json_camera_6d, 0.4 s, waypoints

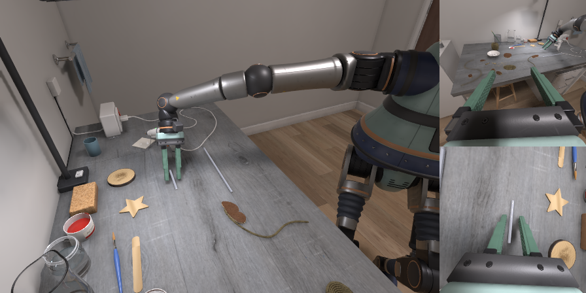R -149 94 758, 6 100 4, -92 7 -40, 27. L 546 93 325, -95 25 17, -4 -67 74, 80. Camera 507, -5 -83 -55
{"right": {"position": [-0.149, 0.094, 0.758], "rotation": [0.398, 0.015, -0.917, -0.916, 0.067, -0.396], "gripper": 0.027}, "left": {"position": [0.546, 0.093, 0.325], "rotation": [-0.299, -0.700, -0.649, -0.044, -0.669, 0.742], "gripper": 0.080}}

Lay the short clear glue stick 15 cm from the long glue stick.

{"right": {"position": [-0.147, 0.079, 0.751], "rotation": [0.394, 0.017, -0.919, -0.917, 0.075, -0.392], "gripper": 0.028}, "left": {"position": [0.546, 0.093, 0.325], "rotation": [-0.299, -0.700, -0.649, -0.044, -0.669, 0.742], "gripper": 0.080}}
